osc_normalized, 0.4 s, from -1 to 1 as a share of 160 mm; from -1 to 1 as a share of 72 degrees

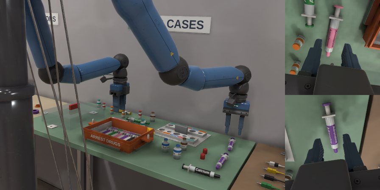R 574 -424 71, 0 0 -100, 25 -97 0, 38. L 471 92 70, 0 0 -100, -99 -10 0, 38. Base. Camera -490 -747 449, 78 58 -23, 60 -80 5

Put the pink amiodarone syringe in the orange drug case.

[0.000, 0.000, 0.000, 0.000, 0.000, 0.000, 0.19, 0.001, 0.000, -0.029, 0.000, 0.000, -0.003, 0.19, 0.000, 0.000, 0.000]
